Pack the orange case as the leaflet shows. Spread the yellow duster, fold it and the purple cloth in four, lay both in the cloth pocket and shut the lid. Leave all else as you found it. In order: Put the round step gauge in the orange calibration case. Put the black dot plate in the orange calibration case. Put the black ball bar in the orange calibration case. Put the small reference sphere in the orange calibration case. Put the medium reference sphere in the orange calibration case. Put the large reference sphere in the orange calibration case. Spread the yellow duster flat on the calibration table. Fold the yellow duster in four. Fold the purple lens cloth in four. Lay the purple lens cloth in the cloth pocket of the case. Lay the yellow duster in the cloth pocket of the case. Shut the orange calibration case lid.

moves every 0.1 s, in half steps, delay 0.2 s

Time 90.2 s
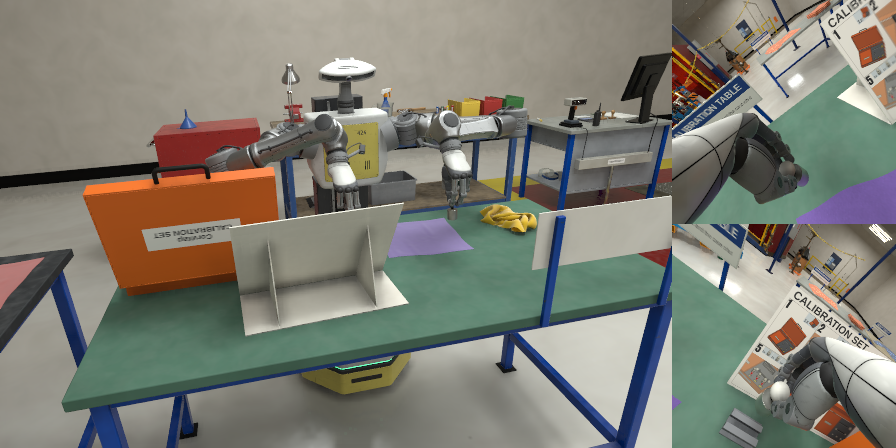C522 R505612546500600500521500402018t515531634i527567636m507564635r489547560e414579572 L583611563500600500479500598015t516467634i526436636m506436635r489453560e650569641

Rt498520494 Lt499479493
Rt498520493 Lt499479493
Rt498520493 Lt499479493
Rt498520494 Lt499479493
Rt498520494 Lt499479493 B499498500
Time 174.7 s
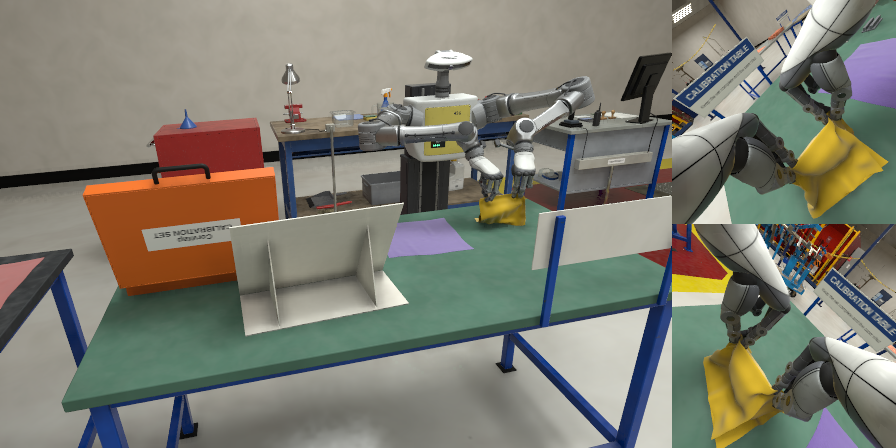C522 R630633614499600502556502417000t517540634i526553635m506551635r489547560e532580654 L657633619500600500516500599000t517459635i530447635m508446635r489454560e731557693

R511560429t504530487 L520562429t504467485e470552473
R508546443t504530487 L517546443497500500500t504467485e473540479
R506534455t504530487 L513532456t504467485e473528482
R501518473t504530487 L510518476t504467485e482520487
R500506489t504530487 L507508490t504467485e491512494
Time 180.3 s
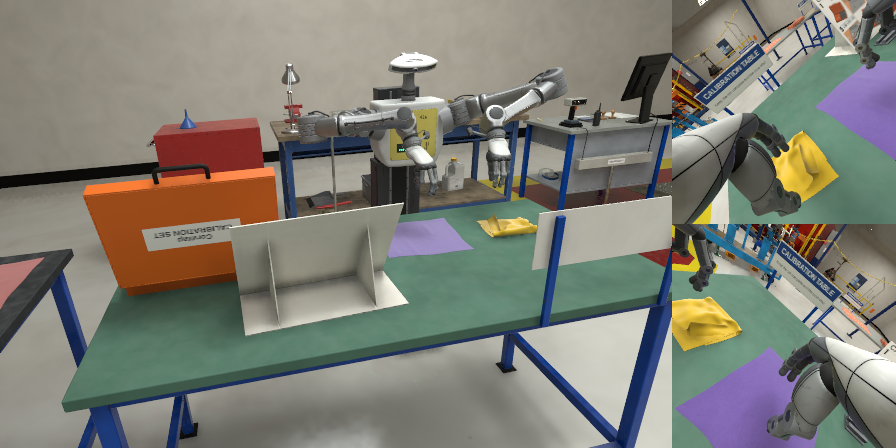C522 R566618615500600500540501408060t512512634i525589636m506589635r489543571e465567644 L630618628500600500499500600060t512487634i526411636m507411635r489456571e700543700

B505458500
B503470500
R504496504 B502483500
hold
hold
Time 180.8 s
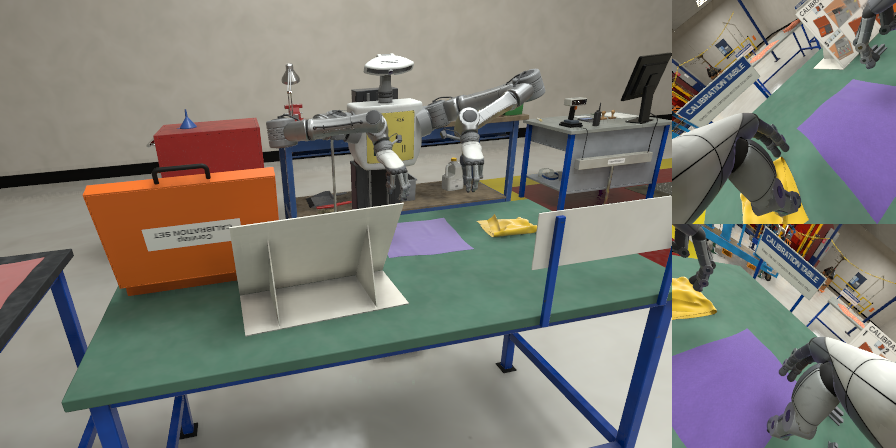C522 R545618608500600501540501408060t512512634i525589636m506589635r489543571e449567638 L609618621500600500499500600060t512487634i526411636m507411635r489456571e683543695

hold
hold
hold
hold
hold
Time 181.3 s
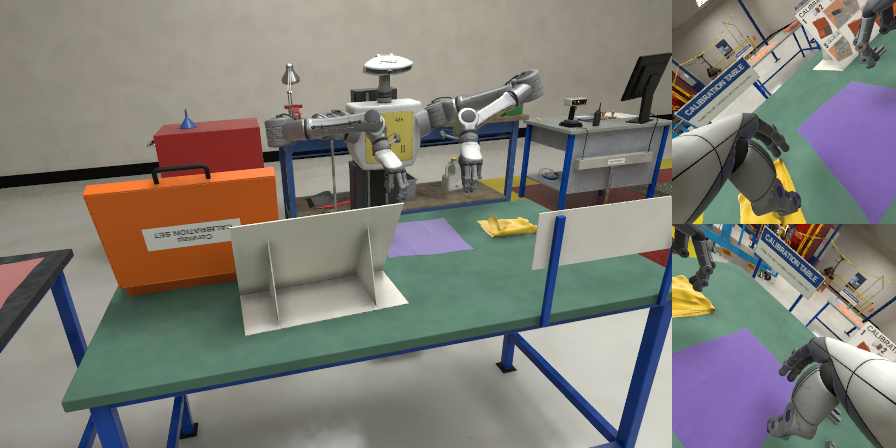C522 R545618607500600500540501408060t512512634i525589636m506589635r489543571e447567638 L609618621500600500499500600060t512487634i526411636m507411635r489456571e682543694

hold
R494516494500506500500t500498500i500503500m500503500 L489516489500498500500t500503500i500497500m500497500
R487536484500514500500 L476536473500494500500
R477562472500522500500 L462562456500490500500m500498500
R473574465499528499500 L455574446500490500500
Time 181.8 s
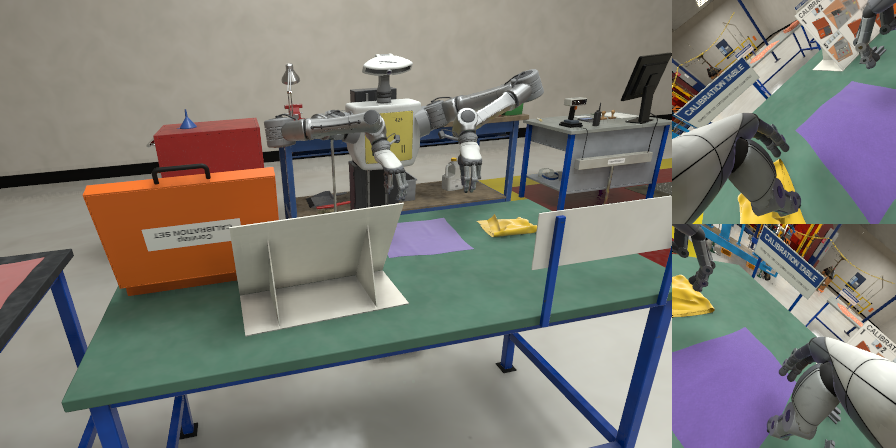C522 R544620607500600501538501407063t512512634i525590636m507590635r489543571e447569638 L607620619500600500498500600062t512488634i526410636m507409635r489456571e680546689

R472582463499528499500 L450582442500490500500e442560420
R473576465497524500500 L450576445497490500500e438556427
R479562473499518501500 L459562456497492500500
R486544483499514501500 L473544470
R493520493 L486522486499498501500
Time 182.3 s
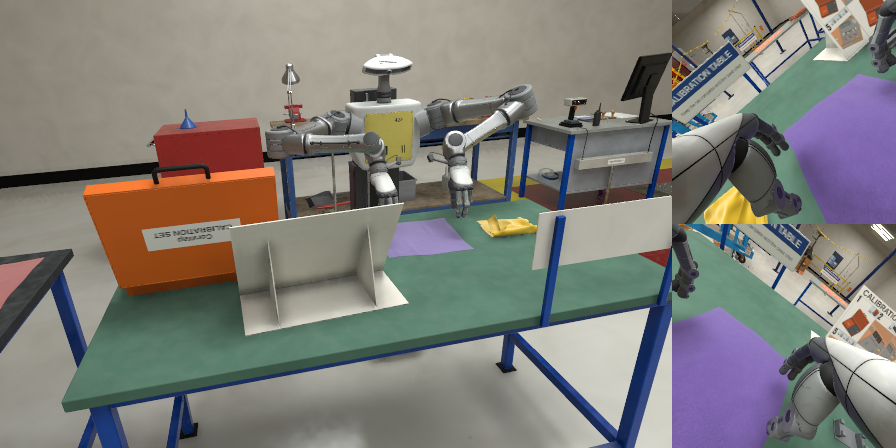C522 R537639597500600501517501401065t512511634i525592636m507592635r489543571e447578637 L596639605500600501489499599065t512490634i526408636m507408635r489456571e666559672

R499506499
L500498503
hold
L501500501
hold
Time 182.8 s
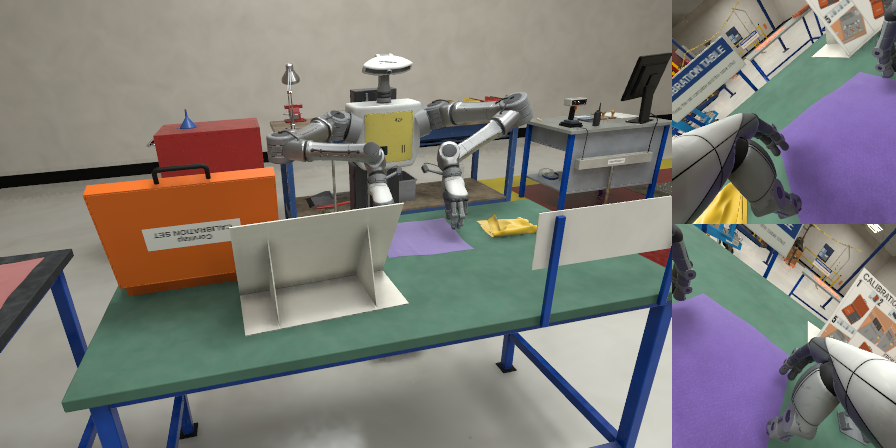C522 R536643595500600500512500401065t512511634i525592636m507592635r489543571e448580637 L593643602500600500488500599065t512490634i526408636m507408635r489456571e664562669

L501498499
L501498499
hold
R500498503
hold
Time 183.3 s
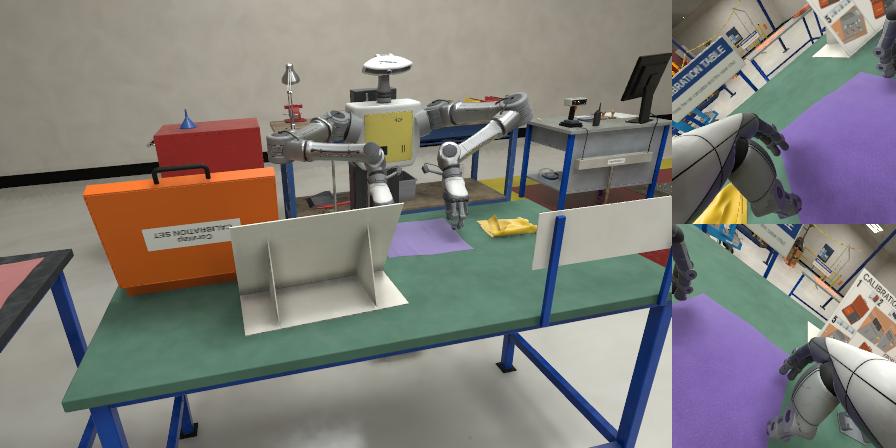C522 R536643595500600500512500401065t512511634i525592636m507592635r489543571e448580637 L594643602500600500488500599065t512490634i526408636m507408635r489456571e664562669

hold
R500514503499500499500t501503500i500498500m500496500 L499514504t501496500i500503500m500503500
R500530503t501505500i500496500m500495500 L499530504499500499500t501495500i500504500m500505500
R500538503m500495500 L499540504t501495500i500504500
R499534501t501504500i500496500m500495500 L500534503497500500500t501496500i500505500m500505500
R500526503497500500500t501504500i500496500m500495500 L501526504t501496500i500505500m500505500
R500516503i500495500m500495500 L501514504t501496500i500505500m500505500
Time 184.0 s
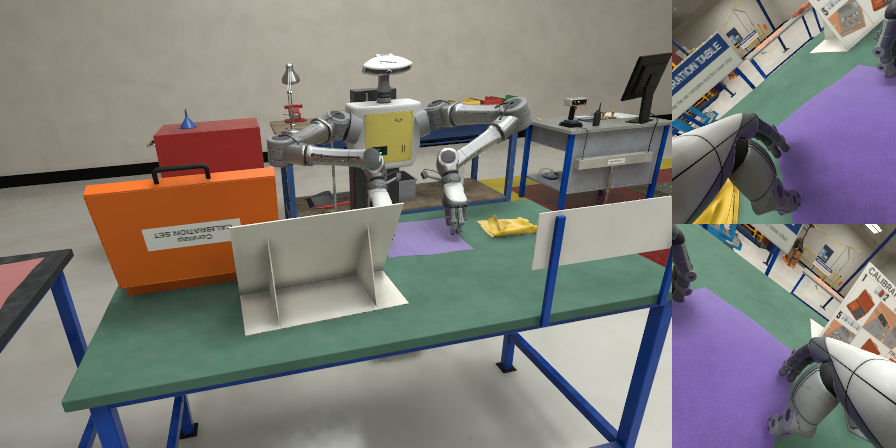C522 R536650595500600500512500401055t513515634i525588636m506586635r489543571e448584637 L593650602500600500488501599055t513484634i526413636m507414635r489456571e664567668

Rt501504500i500495500m500495500 L500506503t501496500i500505500m500505500
Rt501504500i500494500m500495500 L499500501499500499500t501496500i500505500m500505500
Ri500494500m500495500 L500500500i500506500m500505500
Rt501504500i500494500m500495500 Lt501496500i500506500m500505500
Rt501505500i500494500m500495500 Lt501496500i500506500m500504500
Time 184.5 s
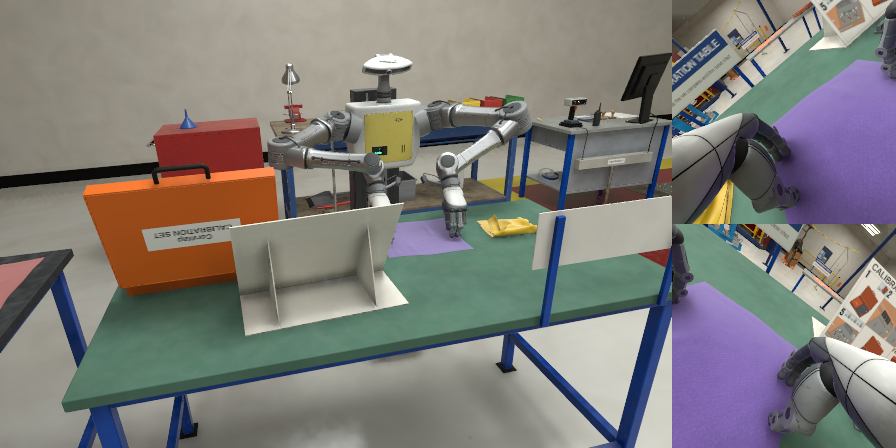C522 R536652595500600499512499401043t513520634i525579636m506578635r489543571e448585637 L593652602501600499488501599042t514480634i526422636m507422635r489456571e664569668

Ri500494500m500495500 Lt501496500i500506500m500505500
Rt501505500i500494500m500495500 Lt501495500i500506500m500504500
Rt501505500i500494500m500495500 Lt501495500i500506500m500504500
Rt501506500i500494500m500495500 Lt501495500i500506500m500505500
Rt501506500i500493500m500495500 Lt501495500i500506499
